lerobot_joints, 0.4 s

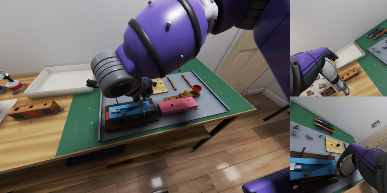R joints 144 18 -115 123 79 -96 134, 434 -73 108, -7 -13 -99, 82 -57 2, 8, tips 15 30 124, 15 63 125, 7 43 74, -10 40 66. L joints 142 75 -74 106 87 -92 30, 477 353 328, 0 0 -100, -100 0 0, 96, tips 15 12 123, 21 -106 124, 4 -106 125, -13 -107 122. Torso joints 386. Base. Head -14 48. Camera 177 -19 424, 65 -16 -74, -24 -97 0
{"right_j1.pos": 144.1, "right_j2.pos": 17.8, "right_j3.pos": -115.0, "right_j4.pos": 123.0, "right_j5.pos": 79.3, "right_j6.pos": -96.1, "right_j7.pos": 133.7, "right_grip.pos": 8, "right_thumb_x.pos": 15.0, "right_thumb_y.pos": 30.3, "right_thumb_z.pos": 124.4, "right_index_x.pos": 15.4, "right_index_y.pos": 63.4, "right_index_z.pos": 125.3, "right_middle_x.pos": 6.7, "right_middle_y.pos": 43.3, "right_middle_z.pos": 74.2, "right_ring_x.pos": -9.9, "right_ring_y.pos": 39.9, "right_ring_z.pos": 65.8, "left_j1.pos": 141.9, "left_j2.pos": 75.4, "left_j3.pos": -74.2, "left_j4.pos": 106.2, "left_j5.pos": 86.9, "left_j6.pos": -92.5, "left_j7.pos": 30.3, "left_grip.pos": 100, "left_thumb_x.pos": 15.1, "left_thumb_y.pos": 12.0, "left_thumb_z.pos": 123.1, "left_index_x.pos": 21.1, "left_index_y.pos": -105.7, "left_index_z.pos": 124.2, "left_middle_x.pos": 4.0, "left_middle_y.pos": -106.2, "left_middle_z.pos": 125.3, "left_ring_x.pos": -12.5, "left_ring_y.pos": -106.9, "left_ring_z.pos": 121.5, "t1.pos": 386.3, "forward.pos": 0.0, "left.pos": 0.0, "turn_left.pos": 0.0, "pan.pos": -14.0, "tilt.pos": 48.0}

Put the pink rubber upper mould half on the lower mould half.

{"right_j1.pos": 143.6, "right_j2.pos": 23.1, "right_j3.pos": -114.6, "right_j4.pos": 128.6, "right_j5.pos": 73.3, "right_j6.pos": -92.4, "right_j7.pos": 139.0, "right_grip.pos": 8, "right_thumb_x.pos": 15.4, "right_thumb_y.pos": 30.6, "right_thumb_z.pos": 124.9, "right_index_x.pos": 15.1, "right_index_y.pos": 63.8, "right_index_z.pos": 125.8, "right_middle_x.pos": 6.6, "right_middle_y.pos": 43.4, "right_middle_z.pos": 74.4, "right_ring_x.pos": -9.9, "right_ring_y.pos": 39.9, "right_ring_z.pos": 65.8, "left_j1.pos": 141.9, "left_j2.pos": 75.4, "left_j3.pos": -74.2, "left_j4.pos": 106.1, "left_j5.pos": 86.9, "left_j6.pos": -92.5, "left_j7.pos": 30.2, "left_grip.pos": 100, "left_thumb_x.pos": 15.1, "left_thumb_y.pos": 12.0, "left_thumb_z.pos": 123.1, "left_index_x.pos": 21.1, "left_index_y.pos": -105.7, "left_index_z.pos": 124.2, "left_middle_x.pos": 4.0, "left_middle_y.pos": -106.2, "left_middle_z.pos": 125.3, "left_ring_x.pos": -12.5, "left_ring_y.pos": -106.9, "left_ring_z.pos": 121.5, "t1.pos": 386.3, "forward.pos": 0.0, "left.pos": 0.0, "turn_left.pos": 0.0, "pan.pos": -14.0, "tilt.pos": 47.9}
